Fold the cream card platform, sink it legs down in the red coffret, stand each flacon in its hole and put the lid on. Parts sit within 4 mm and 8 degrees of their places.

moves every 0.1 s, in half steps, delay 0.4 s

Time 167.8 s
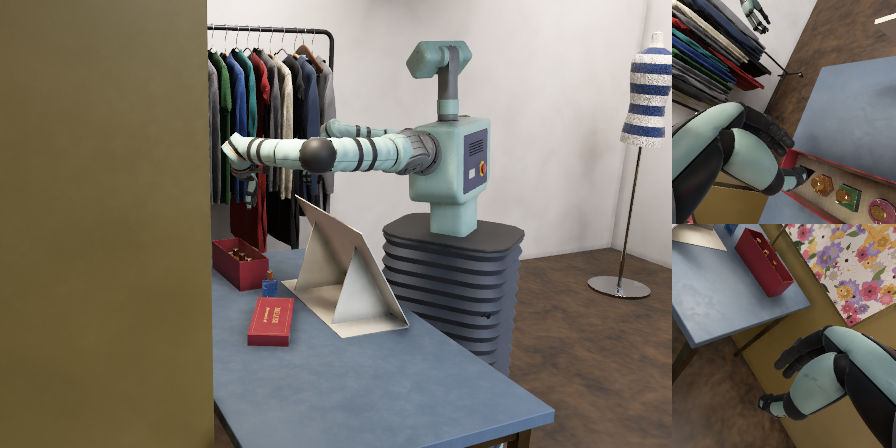C515 R482628844500600500430500428030t513518604i518561605m503561605e570588872 L442616726500600499492499400023t512478604i517442605m504443605e492568656

R495514493502494502500 L521436508
L514458505
R504496502500500500500 L508478503
hold
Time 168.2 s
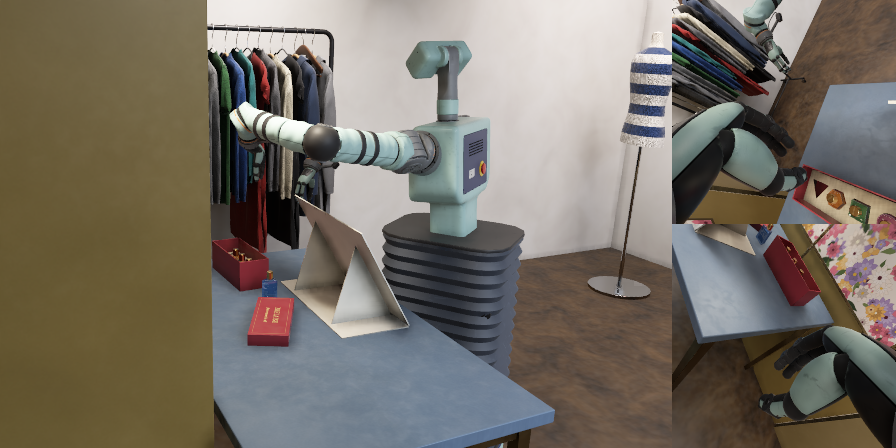C515 R476642838500600500445500416030t513518604i518561605m503561605e560596862 L447596728501600499492500400023t512478604i517442605m504443605e494560655

R502496500
hold
hold
B500499504
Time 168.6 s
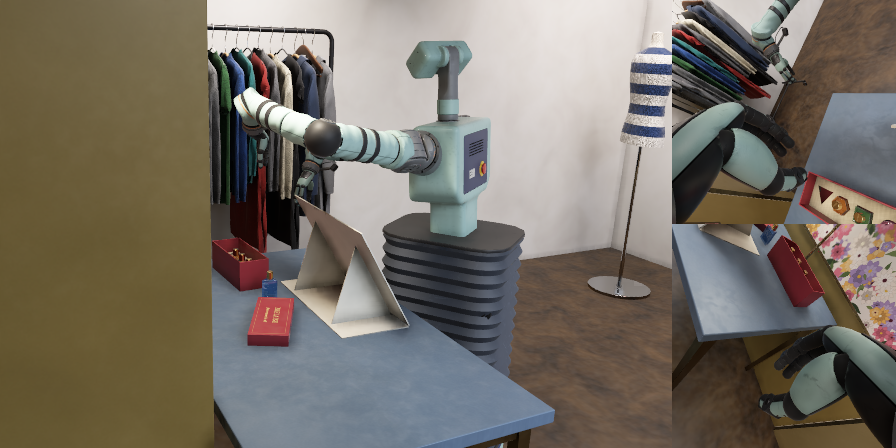C515 R475643838500600500447500415030t513518604i518561605m503561605e558597860 L449588728501600500492500400023t512478604i517442605m504443605e494557655

B501498511
B501498519
B502497526
B503495533
